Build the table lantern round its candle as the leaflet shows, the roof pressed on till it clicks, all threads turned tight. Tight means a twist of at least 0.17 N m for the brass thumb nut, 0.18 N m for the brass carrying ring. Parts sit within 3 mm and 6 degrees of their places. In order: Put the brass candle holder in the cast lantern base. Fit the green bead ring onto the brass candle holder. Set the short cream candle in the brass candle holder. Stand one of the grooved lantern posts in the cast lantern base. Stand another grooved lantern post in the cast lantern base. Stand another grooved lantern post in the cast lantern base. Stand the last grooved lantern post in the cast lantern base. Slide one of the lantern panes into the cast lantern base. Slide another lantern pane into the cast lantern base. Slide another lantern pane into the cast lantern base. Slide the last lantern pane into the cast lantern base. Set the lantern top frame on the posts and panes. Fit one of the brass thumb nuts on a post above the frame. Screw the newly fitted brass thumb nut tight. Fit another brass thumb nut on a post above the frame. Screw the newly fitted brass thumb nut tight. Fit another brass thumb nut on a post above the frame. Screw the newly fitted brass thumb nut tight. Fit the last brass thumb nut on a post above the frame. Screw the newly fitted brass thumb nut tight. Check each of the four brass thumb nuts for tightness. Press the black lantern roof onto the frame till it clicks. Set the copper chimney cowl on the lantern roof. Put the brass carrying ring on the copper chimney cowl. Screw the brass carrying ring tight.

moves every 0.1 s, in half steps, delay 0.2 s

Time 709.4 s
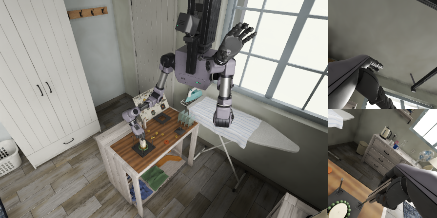C537 R453769507502600500575498434016t515531624i522562625m505562625r488542556l472539551e484718581 L558549407490475404465592480096t515512623i526395624m505394625r484394622l460398603e580662441

hold
R500506500
R500510498
R500508498
hold
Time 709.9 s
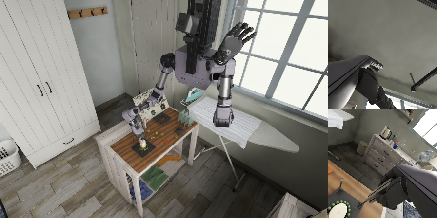C537 R453769507502600500575498434015t515531624i522561625m505562625r488542556l472539551e483718581 L558549407490475404465591480096t515512623i526395624m505394625r484394622l460398603e580662441

hold
R500494500
R500490500
R500492500
R500498500
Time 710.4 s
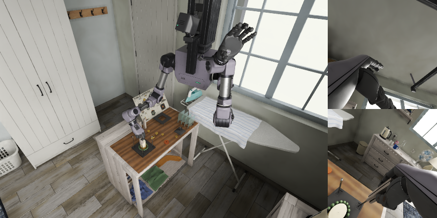C537 R453769507502600500575498434016t515531624i522562625m505562625r488542556l472539551e484718581 L558549407490475404465592480096t515512623i526395624m505394625r484394622l460398603e580662441

R500506500
R500510500
R500508500
hold
hold
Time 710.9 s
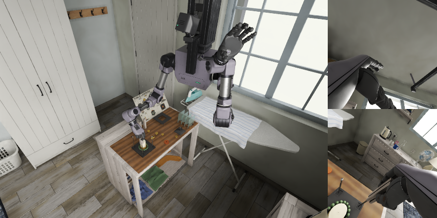C537 R453769507502600500575498434016t515531624i522562625m505562625r488542556l472539551e484718581 L558549407490475404465592480096t515512623i526395624m505394625r484394622l460398603e580662441

hold
R500494500
R500488500
Rt502523492i499486495r500501500l500501499
hold
R500500500
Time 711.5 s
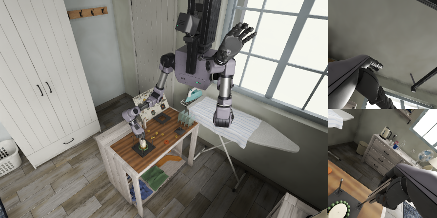C537 R453768507502600500575498434016t515531624i522562625m505562625r488542556l472539551e483718581 L558549407490475404465591480096t515512623i526395624m505394625r484394622l460398603e580662441

hold
hold
R500502500498500500500
R502504502
R502508502498500500500
R502512502
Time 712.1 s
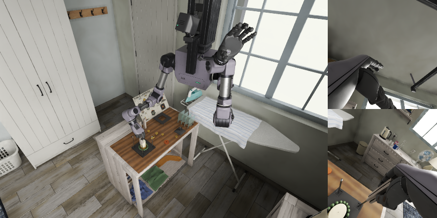C537 R453768506502600499575498434016t514531624i522562625m505562625r488543556l472540550e483718581 L558549407490475404465591480096t515512623i526395624m505394625r484394622l460398603e580662441

R500514500
R500512500
R500510500
R500510500
R500506500
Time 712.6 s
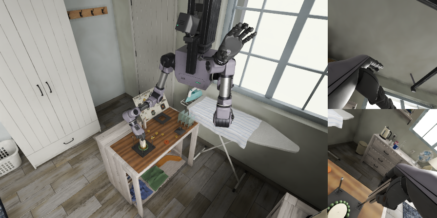C537 R453771507502600499575497434016t514531624i522562625m505562625r488543556l472540550e484718581 L558549407490475404465592480096t515512623i526395624m505394625r484394622l460398603e580662441

hold
hold
R500510500
R500522500t504523492m500489496
R500534500
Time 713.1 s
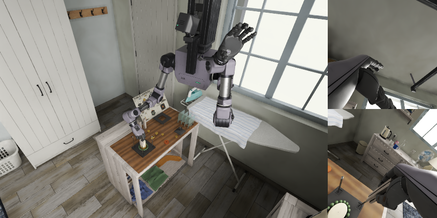C537 R453772507502600499575497434016t514531624i522562625m505562625r488543556l472540550e484718581 L558549407490475404465591480096t515512623i526395624m505394625r484394622l460398603e580662441

R500542498
R502554498
R500564500500502502500
R500572502
R500572500
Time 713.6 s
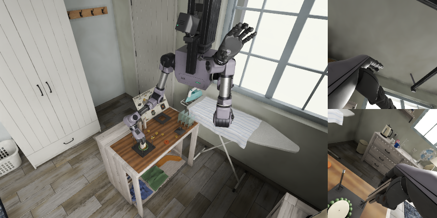C537 R453784507503600499575497434016t515530624i522562625m505561625r488543556l472540550e485718578 L558549407490475404465591480096t515512623i526395624m505394625r484394622l460398603e580662441

R500566500
R500556500
R500542500
R500526500
R500518502
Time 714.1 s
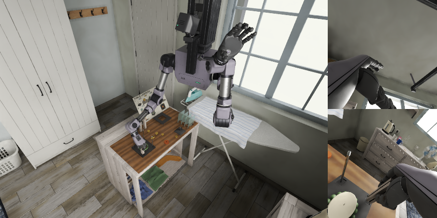C537 R453801507502600499574498433016t515530624i522562625m505561625r488543556l472540550e484717570 L558549407490475404465591480096t515512623i526395624m505394625r484394622l460398603e580662441

R502516500
hold
hold
hold
hold
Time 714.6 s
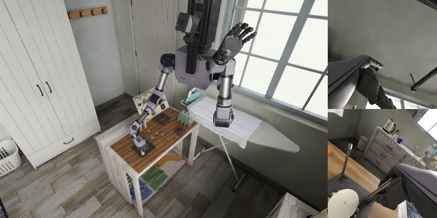C537 R453805507502600499574498433016t516530624i522562625m505561625r488543556l472540550e483716567 L558549407490475404465591480096t515512623i526395624m505394625r484394622l460398603e580662441

R502490502502500502500t501512497i499493498m500495498
R504476502502502504500t499500500i500499500m500499500
R504480500502502502500t500499500i500501500m500501500
R504492498
R500498498t501500500i500501500m500501500
R498500502i500501500m500501500
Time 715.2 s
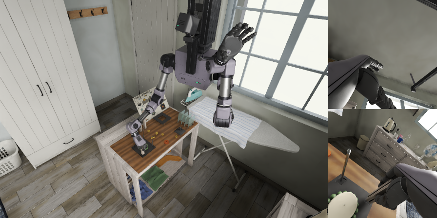C537 R453801507500600500574500433019t515528624i522562626m505562625r488543556l472540550e485717570 L558549407489475404465592480096t515512623i526395624m505394625r484394622l460398603e581662441

R494500504t501499499i500502500m500503500
R494500504i500502500m500502500
R498500500
R502500496t500501500
R504500494
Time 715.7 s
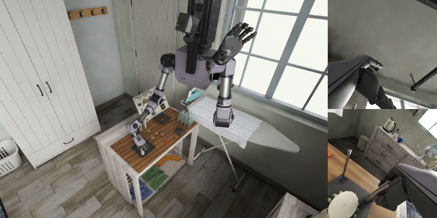C537 R453801507500600500574500433023t516527624i522565626m505565625r488543556l472540550e484717570 L558549407490475404465591480096t515512623i526395624m505394625r484394622l460398603e580662441

R504500494t499501501i500501500m500501500r500498504l500498504
R500500498r500498506l500499504
R498500502l500499504
Rl500499502
R498500502
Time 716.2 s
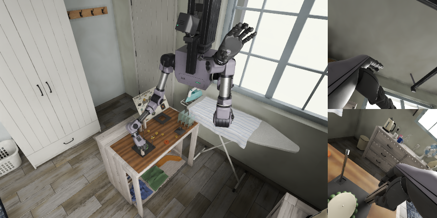C537 R453801506500600500574500433025t516526624i522566626m505565625r488541559l473539553e485717569 L558549407490475404465591480096t515512623i526395624m505394625r484394622l460398603e580662441

Rr500499502l500499502
Rr500499503l500500503
Rr500499503l500500503
Rr500500502
Rr500500502l500500501
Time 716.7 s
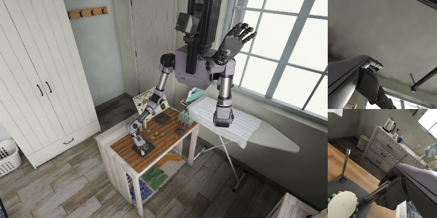C537 R453801507500600500574500433024t515527625i522567626m505566625r489540563l473538557e484717570 L558549407490475404465592480096t515512623i526395624m505394625r484394622l460398603e580662441

R502500502500496500500l500500501
R504500502500494500500
R504500498500494500500
R504500496
R502500500500500500500
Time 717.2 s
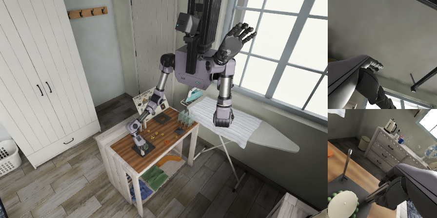C537 R453801507500600500576500435024t515527625i522567626m505566625r489540566l473538559e484717570 L558549407490475404465592480096t515512623i526395624m505394625r484394622l460398603e580662441

R498500504
R494500506
R492500504
R498500500
R504500496
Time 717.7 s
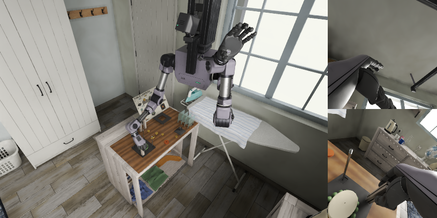C537 R453801507500600500576500435024t515527625i522567626m505566625r489540566l473538559e484717569 L558549407490475404465591480096t515512623i526395624m505394625r484394622l460398603e580662441

R506500494
R506500494
R500500498
R496500502
hold
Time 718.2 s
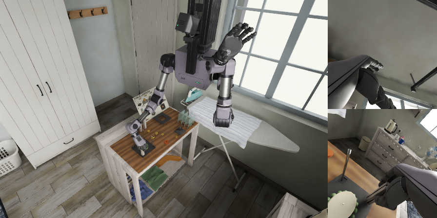C537 R453801506500600500576500435025t515526625i522567626m505566625r489540566l473538559e484717569 L558549407490475404465591480096t515512623i526395624m505394625r484394622l460398603e580662441

hold
hold
Rt500499500i500501500m500502500
Rt500496500i500504500m500505500
Rt500495500i500505500m500505500
hold
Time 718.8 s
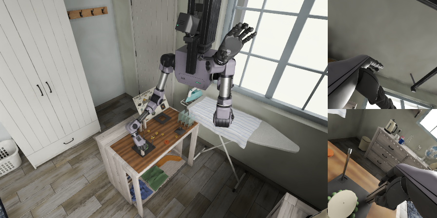C537 R453801507500600500576500435025t515527625i522567626m505567625r489540566l473538559e484717569 L558549407490475404465591480096t515512623i526395624m505394625r484394622l460398603e580662441

hold
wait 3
R500498500
R500488500
R500476502
R500454500
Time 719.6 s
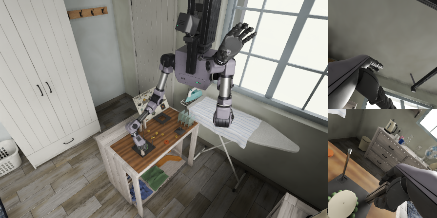C537 R453801507500600500576500435034t515522625i523572626m505571625r489540566l473538559e484717569 L558549407490475404465591480096t515512623i526395624m505394625r484394622l460398603e580662441

R500434500
R496412506
R492402518
R481420552
R472452585500502498500
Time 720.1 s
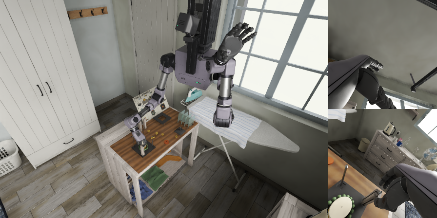C537 R453784508500600500576500435034t515522625i523572626m505571625r489540566l473538559e486718576 L558549407489475404465592480096t515512623i526395624m505394625r484394622l460398603e581662441

R464482607500504498500
R462500611
R462510613500502500500
R460510615500502500500
R460510617500504500500
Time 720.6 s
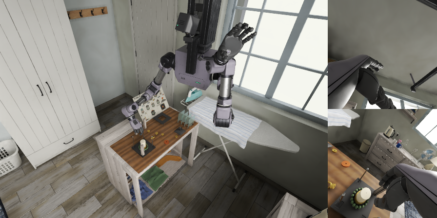C537 R445776531500600500575500434034t515522625i523572626m505571625r489540566l473538559e476713603 L558549407489475404465592480096t515512623i526395624m505394625r484394622l460398603e581662441

R460510615
R462512615500502498500
R462514609500502498500
R470526589500502500500
R479538566
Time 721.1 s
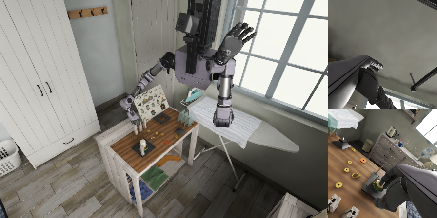C537 R434779562500600500573500432034t515522625i523572626m505571625r489540566l473538559e463694626 L558549407489475404465592480096t515512623i526395624m505394625r484394622l460398603e581662441

R491540534500502500500
R496530512
R498516502
hold
hold
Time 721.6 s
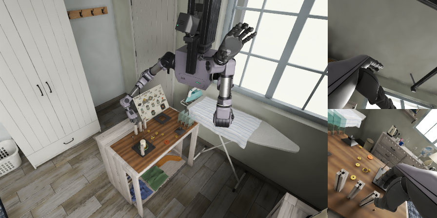C537 R430787574500600499572499431034t515522625i523572626m505571625r489540566l473538559e462692628 L558549407490475404465592480096t515512623i526395624m505394625r484394622l460398603e580662441

hold
hold
R500510498
R498524498
R500542498502500500500
R500554500
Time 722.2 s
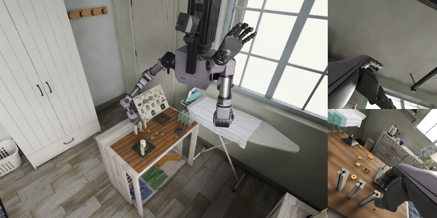C537 R430788574500600500572500431034t515522625i523572626m505571625r489540566l473538559e463693627 L558549407490475404465591480096t515512623i526395624m505394625r484394622l460398603e580662441

R500558500
R500556500
R500542500
R500526500
R500512500
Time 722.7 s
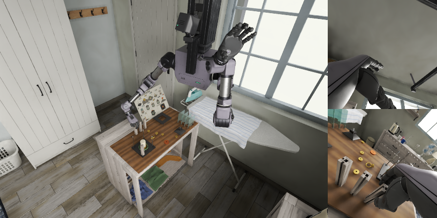C537 R430801573500600500572500431034t515522625i523572626m505571625r489540566l473538559e466703615 L558549407490475404465591480096t515512623i526395624m505394625r484394622l460398603e580662441

hold
hold
Rt500503500i500497500m500498500
Rt500507500i499494500m500495500
Rm500495500
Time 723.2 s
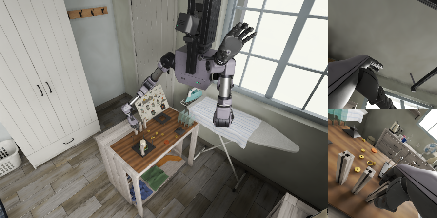C537 R430805573500600501572500431034t515522625i523572626m505571625r489540566l473538559e466705611 L558549407490475404465591480096t515512623i526395624m505394625r484394622l460398603e580662441

Rt500506500i499494500m500495500
Rt500505500i499494500m500495500
Rt500504500i499494500m500495500
Rt500500499i500498500m500494500
Rt501510497i500494498m500496498r500500499l500500499
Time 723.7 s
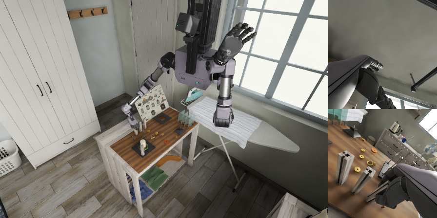C537 R430805573500600501572501431020t515529625i522564626m505564626r489540566l473538559e466704611 L558549407490475404465592480096t515512623i526395624m505394625r484394622l460398603e580662441

Rt502521493i499490496m500493496r500500497l500500497
Rt503529489i499487495m500490494
R500498500t503527490r500500497
R498488500i499486495r500500497l500500498
R498474500l500500498
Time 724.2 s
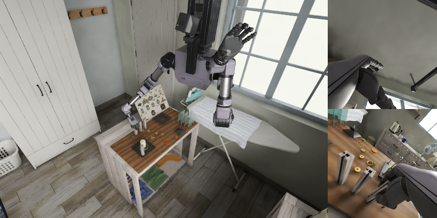C537 R430805573500600501572500431016t515531624i522562626m505562625r489540564l473538557e466704611 L558549407490475404465592480096t515512623i526395624m505394625r484394622l460398603e580662441

R498454500r500500497l500500498
R500434498500504500500r500500497l500501498
R500414482500520500500
R501404462498538500500r500501497l500501498
R503414440498556500500
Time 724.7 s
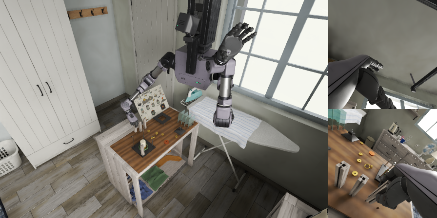C537 R429793573499600501570501429016t515531624i522562626m505562625r489540559l473539554e465699621 L558549407489475404465592480096t515512623i526395624m505394625r484394622l460398603e581662441

R503432426498570498500
R504442416498580498500r500501499l500501498
R502448416498580500500
R502450416498580502500
R500448414498582502500r500502499
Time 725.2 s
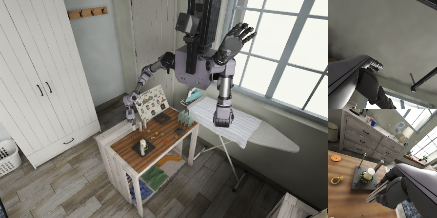C537 R430773556501600502520501402016t515531624i522562626m505562625r488541556l472540551e463685636 L558549407489475404465592480096t515512623i526395624m505394625r484394622l460398603e581662441

R500448414498582502500
R498452416498580504500
R499472424498572504500
R499494436500562502500
R501514462502538500500
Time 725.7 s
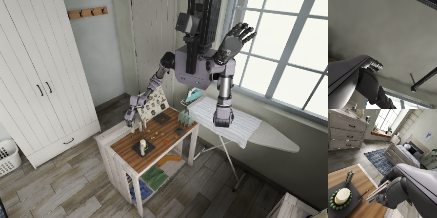C537 R431760534501600500451500413016t515531624i522562626m505562625r488543555l472540551e483704627 L558549407489475404465591480096t515512623i526395624m505394625r484394622l460398603e581662441

R502522484502516502500
R498518498
R500508498
hold
hold
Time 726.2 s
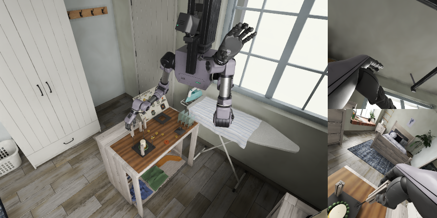C537 R431763527500600500432500427016t515531624i522562626m505562625r488543555l472540551e497716610 L558549407490475404465592480096t515512623i526395624m505394625r484394622l460398603e580662441

hold
R500506502498498498500
R498512502496494496500
R498516502496494496500
R500516502
R502516500
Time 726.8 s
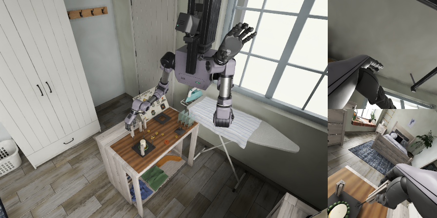C537 R431765527501600499433500426016t515531624i522562626m505562625r488543555l472540551e496715611 L558549407490475404465592480096t515512623i526395624m505394625r484394622l460398603e580662441

R500516500
R498514500
R500512500
hold
R500502500
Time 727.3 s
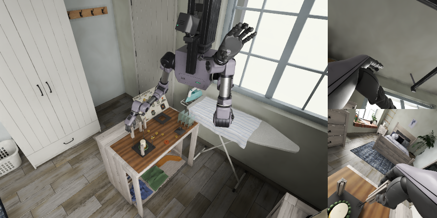C537 R431769527502600498434500425016t515531624i522562626m505562625r488543555l472540551e496715610 L558549407490475404465591480096t515512623i526395624m505394625r484394622l460398603e580662441

hold
hold
hold
R500510500
R500522500
R500534500
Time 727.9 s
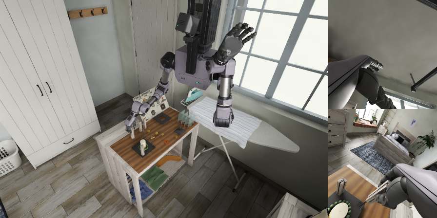C537 R431770527502600498434500425016t515531624i522562626m505562625r488543555l472540551e496716610 L558549407490475404465591480096t515512623i526395624m505394625r484394622l460398603e580662441

R500540500
R500554500
R500564500
R500572500
R502570500
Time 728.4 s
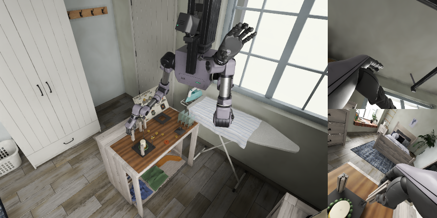C537 R431779527502600498434500425016t515531624i522562626m505562625r488543555l472540551e498717607 L558549407490475404465592480096t515512623i526395624m505394625r484394622l460398603e580662441

R500566500
R500562500
R500542500
R502526500
R500518500
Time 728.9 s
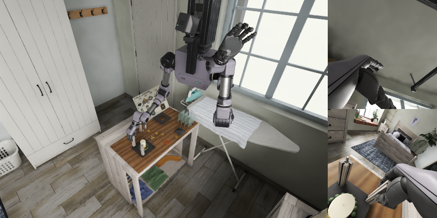C537 R431797527502600498434500425016t515531624i522562626m505562625r488543555l472540551e499719599 L558549407490475404465591480096t515512623i526395624m505394625r484394622l460398603e580662441

R500516500
hold
hold
R500500500
hold
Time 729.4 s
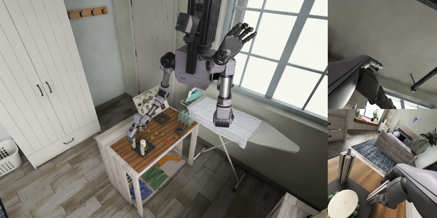C537 R431802527502600498434500425016t515531624i522562626m505562625r488543555l472540551e499719597 L558549407490475404465591480096t515512623i526395624m505394625r484394622l460398603e580662441

hold
Rt503519493i499489496m500493497
Rt501507498i500496499m500497499
Rt500499500i500501500m500501500
hold
Ri500501500m500501500
Rt500499500i500501500m500501500
Rt500498500i500503500m500503500
Rt500493500i501507500m500507500r500499503l500499502
Rm500507500r500499505l500499504
Rm500504500r500499505l500499505
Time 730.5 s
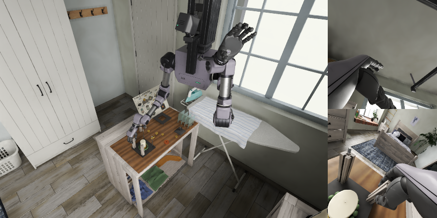C537 R431802527502600498434500425022t515528624i522565626m505565625r488543555l472540551e499719597 L558549407490475404465592480096t515512623i526395624m505394625r484394622l460398603e580662441

Rr500499505l500499505
Rr500499505l500499504
Rr500499504l500499504
Rr500499503
R500498500r500499502
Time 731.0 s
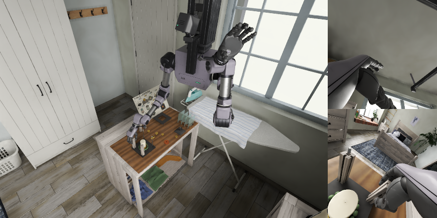C537 R431802527502600498434500425034t515522624i523572626m505571625r488542563l473538557e499719597 L558549407490475404465592480096t515512623i526395624m505394625r484394622l460398603e580662441

R500486500
R500472500
R500446500
R500424500
R498412500
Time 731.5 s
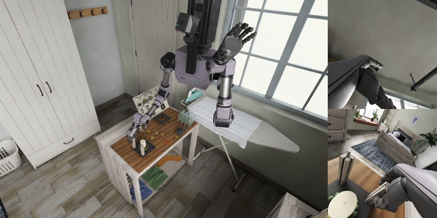C537 R431800527502600498434500425034t515522624i523572626m505571625r489540566l473538560e499719598 L558549407489475404465591480096t515512623i526395624m505394625r484394622l460398603e580662441

R498410500
R500432500
R500458500
R500480498
hold
